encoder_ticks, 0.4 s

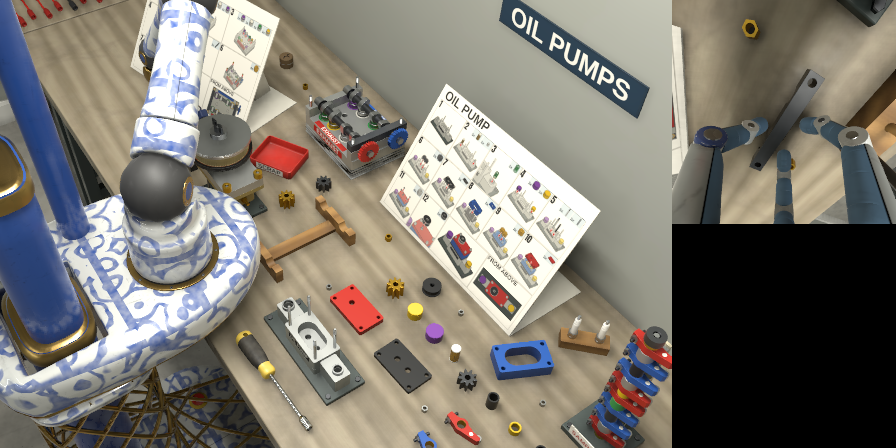R joints -46 56 28 99 -41 37 -82, 252 437 32, 0 -1 -100, -100 1 0, 43, tips 0 -29 147, 25 15 146, -25 15 147. Torso joints 583. Base. Camera -187 -869 1236, 38 55 -74, 83 -56 1
1530,2680,2369,3172,1579,2469,1114,43,0,-29,147,25,15,146,-25,15,147,583,0,0,2048

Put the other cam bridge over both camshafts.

1523,2694,2359,3167,1571,2456,1121,42,0,-30,147,25,14,146,-25,15,146,583,0,0,2048
